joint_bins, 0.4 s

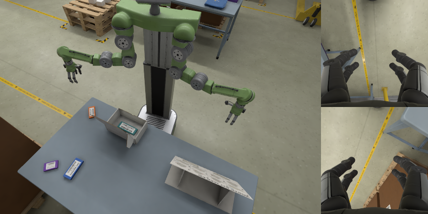R joints 75 -5 78 33 50 -135 -40, 200 -641 925, 0 0 -100, 96 27 0, 89, tips 18 -53 146, 18 52 147, -18 52 146, -18 -53 147. L joints 74 -4 77 34 52 -137 -38, 205 642 925, 0 0 -100, -96 27 0, 80, tips 19 48 147, 18 -48 147, -18 -48 147, -18 48 147. Torso joints 719. Base. Camera 1010 327 1959, -57 -16 -80, -30 95 2

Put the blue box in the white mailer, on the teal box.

128 127 129 129 128 128 128 181 128 128 128 128 128 128 128 128 128 128 128 128 128 129 127 128 128 128 127 161 128 128 128 128 128 128 128 128 128 128 128 128 128 195 62 162
